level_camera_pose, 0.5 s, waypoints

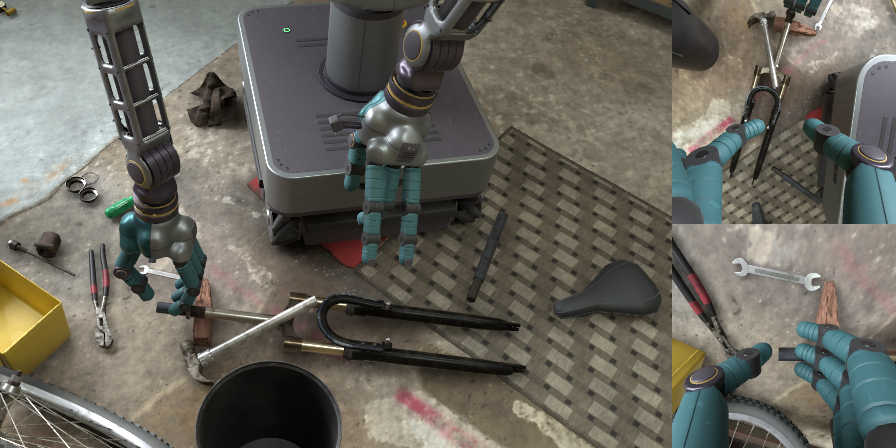R -282 1316 902, -4 99 -13, 100 4 -2, 36, tips 0 -34 232, 37 31 234, 0 30 234, -37 30 234. L 117 1030 943, -25 97 -7, -25 1 97, 60, tips 0 46 232, 37 -164 206, 0 -43 235, -37 -164 207. Camera 1402, 5 76 65, 100 -7 0
R429829476496599487600504498036t500500500i500500500m500500500r500500500 L529758486475597493475501597060t500500500i500500500m500500500r500500500

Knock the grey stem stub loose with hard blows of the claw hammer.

R427832476493599488600506497042m500506503r500507503
